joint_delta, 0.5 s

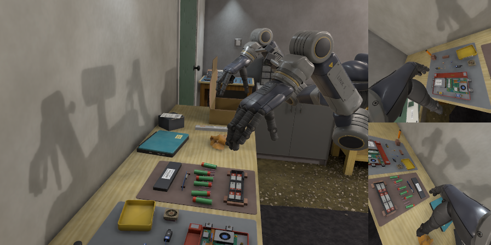R joints 94 83 -40 92 87 -103 -5, 355 -500 327, 0 0 -100, 100 0 0, 96, tips 15 -12 123, 24 105 124, 6 106 125, -10 40 69, -21 38 65. L joints -53 86 38 69 -60 -98 -1, 568 -34 327, 0 0 -100, -100 0 0, 96, tips 15 12 123, 21 -106 124, 4 -106 125, -13 -107 122, -28 -104 102. Torso joints 586. Base. Camera 939 497 572, -33 -89 -32, -94 35 2

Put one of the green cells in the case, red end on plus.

R481463477511481521474478t500518502i500484501m500485500r500500498l500501494 L500500500499500500501500 B500500500
